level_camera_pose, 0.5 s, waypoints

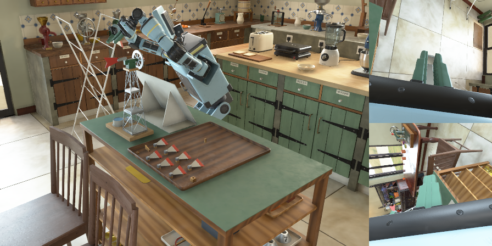R -527 458 2485, -47 50 -73, 4 84 55, 0. L -420 394 2171, -72 68 -12, -51 -40 76, 12. Base. Camera 1692, 0 40 92, 100 1 0
R368614871453550427504584555000 L395599793428568488449460576012 B500500500

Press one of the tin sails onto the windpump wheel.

R368615871 L395599793429569488448460576000 B572436688
